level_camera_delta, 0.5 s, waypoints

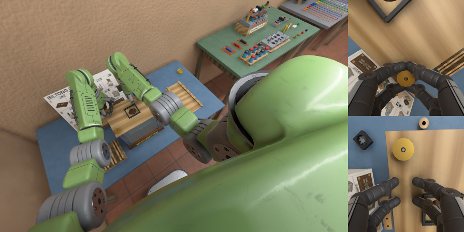R -240 660 475, 0 100 0, 57 0 -82, 20, tips 19 -18 147, 18 18 147, -18 18 146, -18 -18 146. L -373 662 385, 0 100 0, -12 0 -99, 0, tips 19 5 144, 18 -7 144, -18 -5 144, -18 4 144. Base. Camera 1673, 0 88 47, 100 0 0

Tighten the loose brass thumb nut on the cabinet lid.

R502511498499500500510t499500500i500508502m500507503r500500500 L500502500500624500500t499495498i500510496m500506497r500492496 B500500500
